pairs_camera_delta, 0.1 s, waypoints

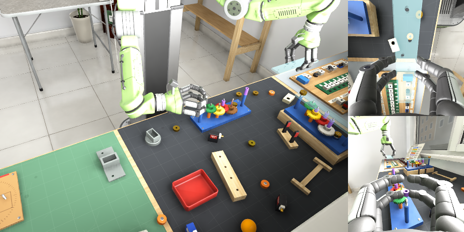R 113 -60 888, 98 -8 18, 19 69 -70, 5, tips 19 -10 131, 18 10 130, -18 11 131, -18 -11 131. L 507 -216 1054, -6 73 68, -49 -62 61, 38, tips 19 26 146, 18 -27 146, -18 -27 146, -18 26 145. Base. Camera 688, 6 -72 -69

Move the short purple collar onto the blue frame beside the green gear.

R: position x=-2 y=+4 z=+4 rotation rx=+0.0 ry=-0.3 rz=+0.3 grip=-1 thumb thumb_x=+0 thumb_y=+0 thumb_z=-1 index index_x=+0 index_y=+0 index_z=+0 middle middle_x=+0 middle_y=-10 middle_z=-5 ring ring_x=+0 ring_y=+10 ring_z=-6 | L: position x=+1 y=+1 z=+0 grip=-15 thumb thumb_x=+0 thumb_y=-22 thumb_z=-8 index index_x=+0 index_y=+35 index_z=-15 middle middle_x=+0 middle_y=+35 middle_z=-15 ring ring_x=+0 ring_y=-33 ring_z=-14 | base forward=+0 left=+1 turn_left=+0.0
